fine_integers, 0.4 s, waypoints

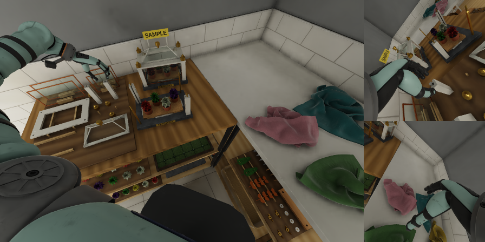R 427 -299 287, 0 0 -100, 98 20 0, 81, tips 13 -10 103, 18 89 104, 3 90 105. L 481 560 147, 0 0 -100, -64 77 0, 34, tips 13 -16 105, 20 -63 106, 5 -63 105. Base. Head 20 47. Camera 155 28 492, 50 23 -83, 34 -94 -6
42734,-29885,28720,19821,24347,-56,8060,1261,-1039,10328,1783,8901,10427,339,8964,10528,48120,56030,14676,-10697,29507,-16,3406,1267,-1598,10459,1998,-6252,10566,516,-6277,10506,0,0,0,3507,8194

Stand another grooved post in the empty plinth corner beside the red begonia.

42730,-29902,28717,19828,24356,-28,8060,1258,-1031,10331,1785,8896,10429,337,8961,10529,48242,55961,12821,-10698,29505,-12,3443,1272,-1576,10460,1992,-6171,10561,513,-6311,10503,-3,2,-5,3484,8197
